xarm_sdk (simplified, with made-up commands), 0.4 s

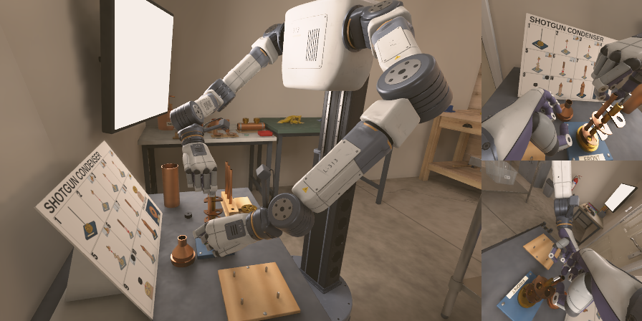R 551 124 162, -2 7 -100, 14 99 7, 7, tips 17 31 106, 18 63 108, 6 43 74, -10 41 65, -21 38 58. L 569 197 96, -12 -76 -64, -99 15 0, 11, tips 18 -28 107, 18 -66 108, 6 -43 74, -10 -40 66, -21 -39 59. Base. Camera 815 694 464, -51 -80 -31, -85 53 3
right.set_servo_cartesian([550.5, 124.4, 162.0, 176.1, -1.7, 171.8])
right.set_gripper_position(59)
right.move_thumb(17.5, 31.2, 106.5)
right.move_index(17.8, 62.6, 107.9)
right.move_middle(5.9, 43.3, 73.6)
right.move_ring(-9.8, 40.6, 65.1)
right.move_little(-21.0, 38.4, 58.2)
left.set_servo_cartesian([568.9, 196.6, 95.9, 179.9, -50.0, -98.6])
left.set_gripper_position(102)
left.move_thumb(17.6, -28.0, 106.5)
left.move_index(17.7, -65.8, 107.6)
left.move_middle(6.3, -43.2, 73.8)
left.move_ring(-9.7, -40.1, 66.3)
left.move_little(-21.1, -38.8, 59.1)
base.move(0.0, 0.0, 0.0)

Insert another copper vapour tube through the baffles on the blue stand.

right.set_servo_cartesian([538.0, 112.9, 203.4, 175.9, -1.4, 165.8])
right.set_gripper_position(84)
right.move_thumb(17.5, 29.2, 106.5)
right.move_index(17.8, 64.6, 107.9)
right.move_middle(5.8, 43.9, 73.7)
right.move_little(-21.1, 39.4, 59.5)
left.set_gripper_position(104)
left.move_thumb(17.7, -27.9, 106.5)
left.move_index(17.8, -65.7, 107.7)
left.move_middle(6.3, -43.2, 73.9)
left.move_ring(-9.7, -40.1, 66.4)
left.move_little(-21.0, -39.1, 58.3)
base.move(0.0, 0.1, 0.0)
